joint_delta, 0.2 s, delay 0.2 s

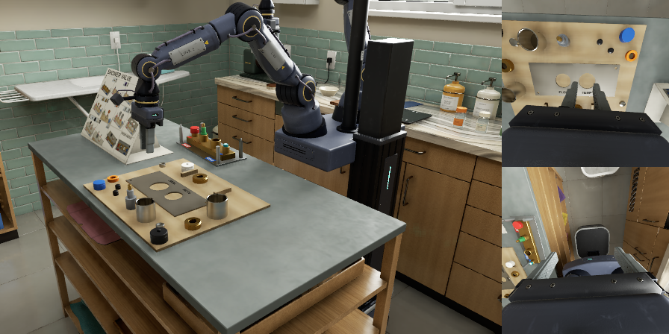R joints -50 31 0 74 -13 90 51, 371 70 346, 0 0 -100, 0 -100 0, 110. L joints 96 27 19 65 -13 65 9, 111 753 149, 1 7 -100, 100 -7 1, 29. Torso joints 562. Base. Camera -947 1272 563, 70 -60 -38, -65 -76 1

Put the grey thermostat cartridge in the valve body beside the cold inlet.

R500500500499500502499500 L517667507210482605416503 T499 B500500500
